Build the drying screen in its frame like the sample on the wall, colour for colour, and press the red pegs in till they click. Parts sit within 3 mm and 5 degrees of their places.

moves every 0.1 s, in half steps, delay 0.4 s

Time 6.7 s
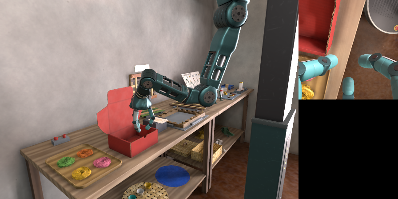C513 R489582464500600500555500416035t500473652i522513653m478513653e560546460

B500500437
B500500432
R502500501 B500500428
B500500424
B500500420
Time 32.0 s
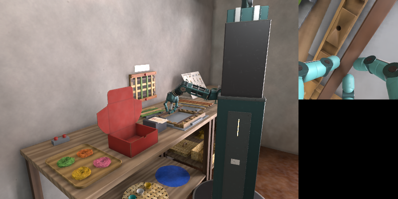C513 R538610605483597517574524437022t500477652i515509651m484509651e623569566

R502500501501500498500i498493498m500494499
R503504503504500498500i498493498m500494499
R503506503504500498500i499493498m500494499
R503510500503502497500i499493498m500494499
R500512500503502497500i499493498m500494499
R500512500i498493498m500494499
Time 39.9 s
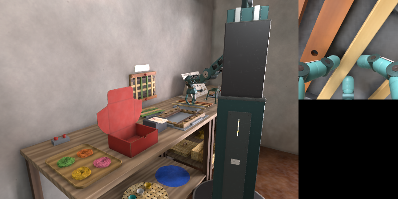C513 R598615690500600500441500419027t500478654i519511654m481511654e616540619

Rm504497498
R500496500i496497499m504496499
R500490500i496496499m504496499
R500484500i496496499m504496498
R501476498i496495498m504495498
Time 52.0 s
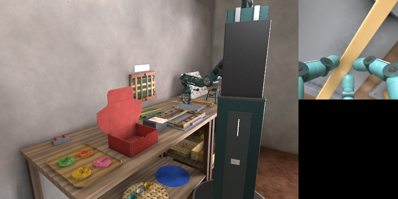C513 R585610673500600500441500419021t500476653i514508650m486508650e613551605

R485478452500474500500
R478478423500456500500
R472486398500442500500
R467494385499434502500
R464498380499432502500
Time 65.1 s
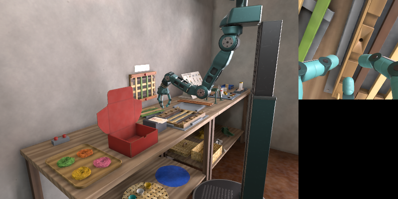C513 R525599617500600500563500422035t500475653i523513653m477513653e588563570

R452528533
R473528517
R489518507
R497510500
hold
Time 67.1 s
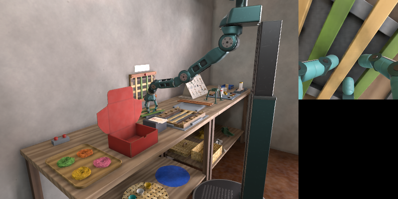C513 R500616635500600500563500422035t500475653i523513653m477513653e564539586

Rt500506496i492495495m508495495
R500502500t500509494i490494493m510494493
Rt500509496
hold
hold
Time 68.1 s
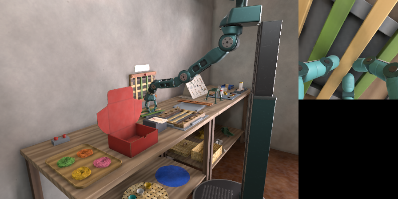C513 R500615635500600500562501422020t500476653i514508650m487508650e564539586

R501480498
R500488500t500505498i497498499m503498499
R500494500i498499500m502499500
Rt500498503i505503505m495503505
Ri505503505m495503505
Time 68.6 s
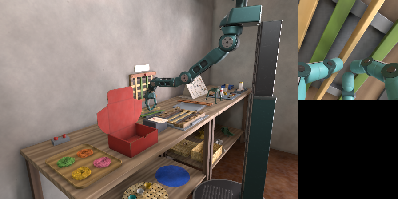C513 R500610635500600501562501422009t500484650i510506648m490506648e565541585

Rt500499503i504502504m496502504
Rt500500501i499500500m501500500
Rt500501499i497498498m503498498
R499498502t500497499i501501499m499501499
R497496503t500492500i508505501m492505501
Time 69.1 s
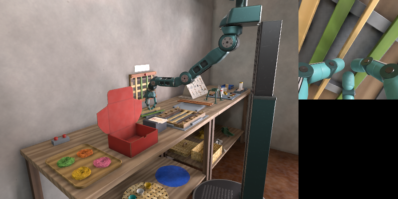C513 R500609635500600500562500422013t500484652i513507652m487507652e566542585

R496496505t500490501i511507502m488507502
R495496506t500492501
R496498505
R496500505m498501500
R497502503
R497502503
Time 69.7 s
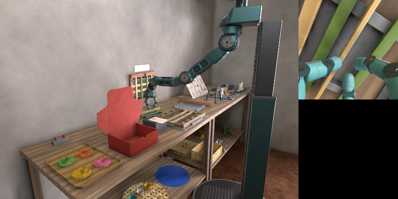C513 R499609635500600500562500422028t500477652i519511652m481511652e565540586

R499506502
R500508500
R501512498
R501514498
R500512500
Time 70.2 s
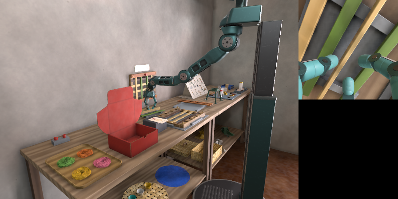C513 R498609636500600500562500422035t500474652i522513653m478513652e564538587

R501510498
R503504497
R506502492
R506500492
R506500492
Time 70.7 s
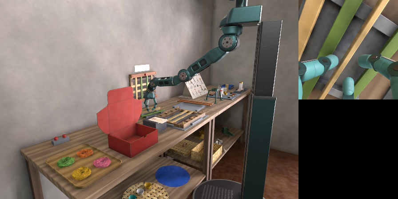C513 R499612636500600500562500422035t500474652i522513653m478513652e563537587

R505500491
R505502491
R506500492
R505496494
R504494495
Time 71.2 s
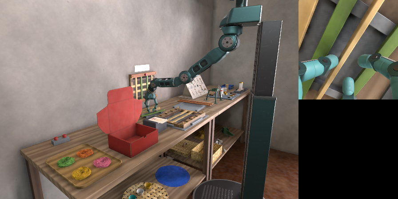C513 R500612635500600501562501422035t500474652i522513653m478513652e565541585

R500488500
R500482503
R499478504
R497478503
R497478503
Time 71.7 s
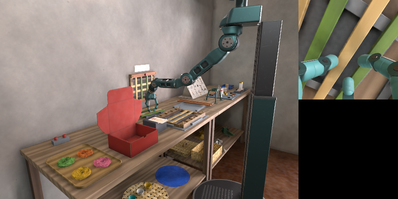C513 R501612633500600500562501422035t500474652i522513653m478513652e567544584

R497482503
R499490502
hold
hold
R500510500
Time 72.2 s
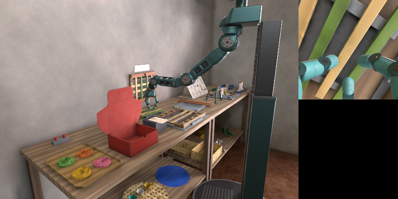C513 R501606634500600501563501422035t500474652i522513653m478513652e567544584

R500520500
R500528500498500499500
R499532502
R500526500
R500516500
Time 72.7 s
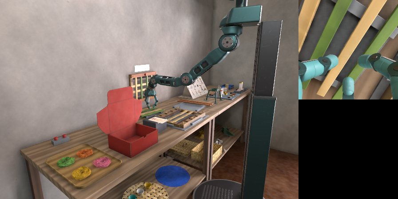C513 R501606634500600500563501422035t500474652i522513653m478513652e567544584

R500506500
hold
hold
hold
R500504500
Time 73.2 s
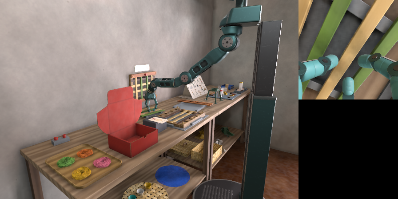C513 R501613634500600500563499422035t500474652i522513653m478513652e565541585

R500508500
R500508500
R500508500
R500508500
R500508500
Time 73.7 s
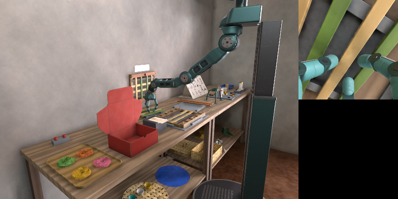C513 R501614634500600500563500422035t500474652i522513653m478513652e565541585

hold
hold
hold
Rt500506500i495497500m505497500
Rt500511500i491495500m509495500
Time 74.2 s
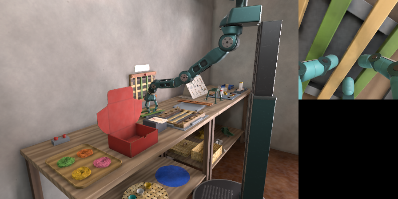C513 R500616634500600500563500422035t500474652i522513653m478513652e565540586

Rt500503499i496498499m503498499
Rt500504497i493496496m506496496
Rt500508495i490494494m509495494
Ri492495496m508495496
Ri492496496m507496497
hold
R500500500
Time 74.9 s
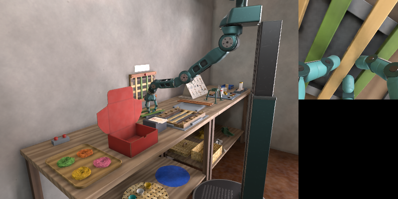C513 R501616634500600500563500422024t500477652i517510651m483510651e565540586

R500494500
R500484500
R500474500
R500472500
R500478500i496497498
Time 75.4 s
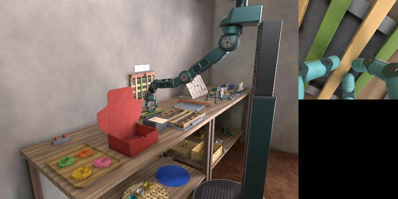C513 R501615634500600500563500422019t500477652i513508650m486508649e565540586

R500488500
hold
R500498500
hold
hold
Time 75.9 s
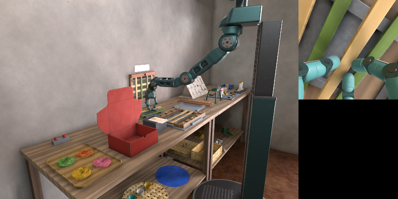C513 R501609634500600500563500422018t500477652i513507650m487508649e566542585

R500510500
R500520500
R500524500
R500524500
R500518500
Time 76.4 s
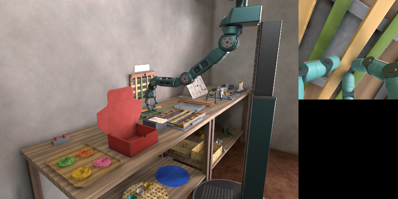C513 R501609634500600500563500422018t500477652i513507650m487508649e566542585

R500510500
R500504500
hold
hold
R500504500t500505499i498499499m502499499
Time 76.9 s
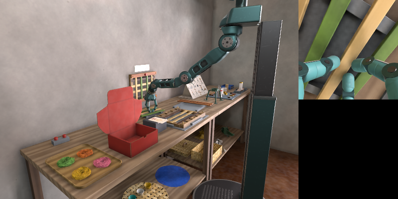C513 R501615634500600500563500422018t500477652i513507650m487508649e565541585

R500506500t500501500i499500500m500500501
R500508500t500499500i501501500m499501500
R500508500t500499499i502501500m498501500
R501510498t500498499i503502500m497502500
R500510500
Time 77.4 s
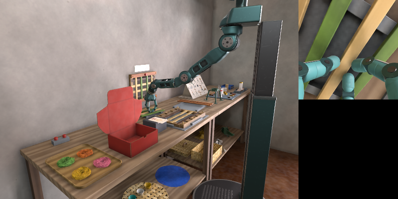C513 R500615634500600500563500422019t500476653i513507650m487508649e565540586

Ri502501501m497501501
Ri501501500m499501500
R500500500
Rt500502500i502501502m498501502
Rt500507501i501500503m503498503
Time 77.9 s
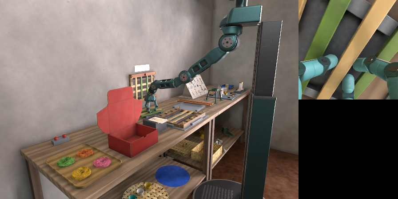C513 R501617634500600500563499422025t500473652i515509650m484509650e564540586

Rt500511500m504497502
Rt500501500i497498501m503498501
Rt500503499i498499499m502499499
Rt500506497i494497497m506496497
Rt500511496i492495495m510494495
R500500500t500512495i490494495m511493494
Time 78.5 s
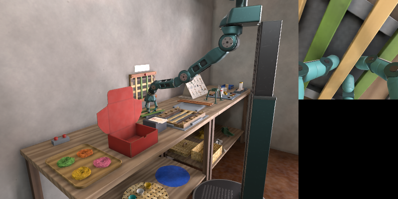C513 R500617634500600500563500422025t500477654i518510653m483510653e564539586

Rt500512495i492495496m509494495
Ri492496496m509495495
R500498500
R500492500t500503499i497498499
R500486500t500502500
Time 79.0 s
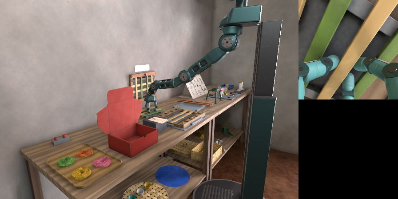C513 R500617634500600500563500422020t500476653i514508651m487508652e564539586

R500480500
R500474500t500502500i497498499m503498499
R500476500
R500482500t500502500m504498499
Ri496498498
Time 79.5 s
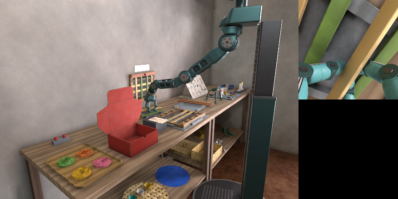C513 R500616634500600500563500422002t500488649i508504648m493504648e565540585

R500496500t500502499m504497498
Rt500503499i495497498m505497498
hold
R500502500
R497504503
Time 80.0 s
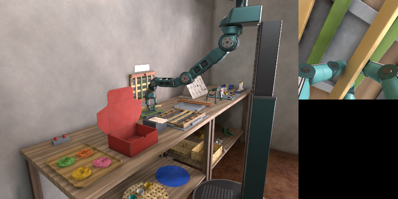C513 R500611634500600500562500422001t500489649i507504649m494504649e566542585

R495506506i496498498m504498498
R492510509t500500501i498499499m502499499
R491516511t500499501i499499500m501499500
R491520511t500499501i500500501m498501501
R494520508t500499501i501501501m498501501
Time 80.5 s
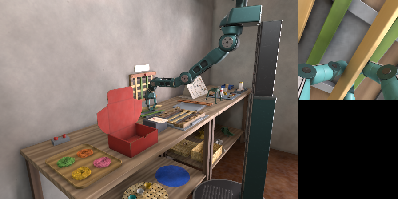C513 R500611634500600500563500422000t500490649i507504649m494503649e566541585

R497514503t500499501i502501501m497502501e475450518
R500510500t500499501e481458510
R500506497t500496501i504503501m495503501e496486502
Rt500491501i509505502m491505502e508514494
Rt500487500i512507501m488507501
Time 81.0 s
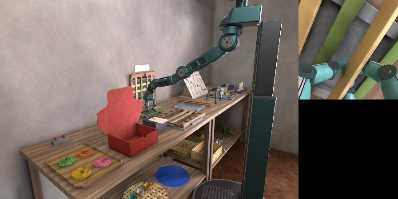C513 R498616637500600500563499422003t500488651i508505651m492505650e558529590

R501500498t500490500i510506501m490506501
R501498498t500494500e511518493
R503498497e516530490
R504498495e517530488
R504498495e514526489
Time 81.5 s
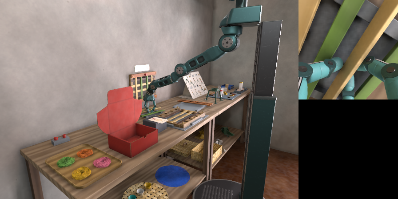C513 R498617636500600500563500422021t500480652i516509652m484509652e558529590

R504498495e513522490
R505498494e513522490
R505498494e512520492
R505500494e510516490
R504500495e508510494
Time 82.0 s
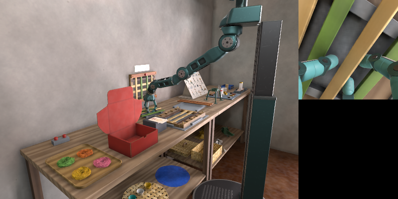C513 R499616636500600500563500422035t500474652i522513653m478513653e562536588

R503500497
hold
hold
R503500503
R503500505500498500500
